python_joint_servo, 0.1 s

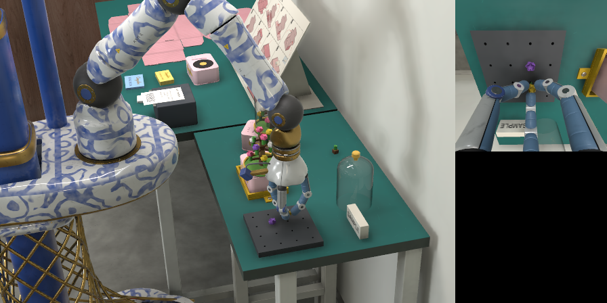R joints 33 38 -4 105 4 38 -100, 432 -270 44, 0 1 -100, 49 87 1, 12, tips 0 -12 146, 13 8 147, -13 7 147. Torso joints 525. Base. Camera 88 -1597 1053, 14 84 -53, 98 -19 -5
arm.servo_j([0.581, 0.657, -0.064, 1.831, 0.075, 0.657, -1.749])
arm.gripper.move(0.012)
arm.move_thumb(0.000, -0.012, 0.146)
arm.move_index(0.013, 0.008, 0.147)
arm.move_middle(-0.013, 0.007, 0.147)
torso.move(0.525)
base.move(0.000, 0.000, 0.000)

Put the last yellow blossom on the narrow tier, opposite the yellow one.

arm.servo_j([0.553, 0.573, -0.067, 1.876, 0.067, 0.698, -1.719])
arm.gripper.move(0.000)
arm.move_thumb(0.000, -0.009, 0.145)
arm.move_index(0.008, 0.005, 0.144)
arm.move_middle(-0.009, 0.005, 0.145)
